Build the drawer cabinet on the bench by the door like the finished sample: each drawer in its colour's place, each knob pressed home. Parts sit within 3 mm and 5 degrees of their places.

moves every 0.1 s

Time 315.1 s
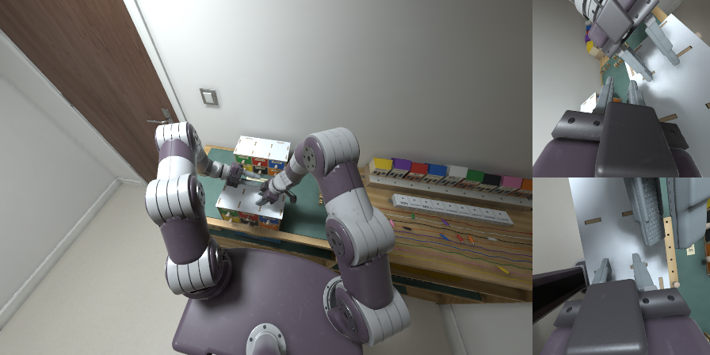C553 R498676349450586509520502598040e538565313 L498662365592540498463584460027e451578336

L521520524534518504500
L522521520533519504500
L524522518533519504500
L525523517533520504500
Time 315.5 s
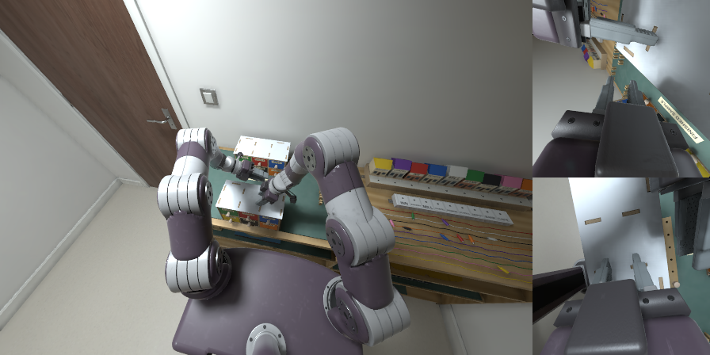C553 R498676349450586509520502598040e538565313 L507671375588547494454587516027e459586341

L525523515532521504500
R501511499 L525524513531522504500
L525524511531522504500
L525525507531523504500
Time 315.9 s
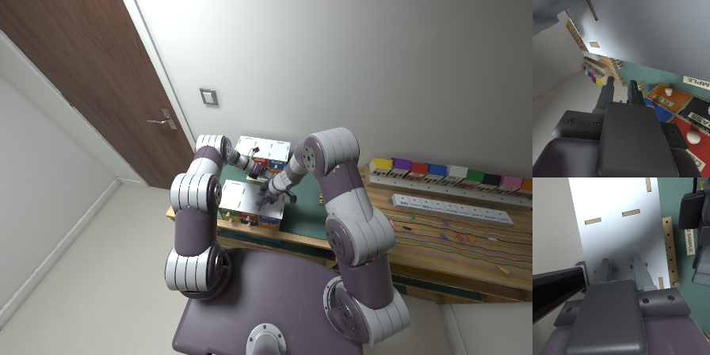C553 R498676348450586509520502598040e538564313 L517680381582556490464566566027e468594344

L524526504530524504500
L524527501529525503500
L523528499529525503500
L522529495528526503500
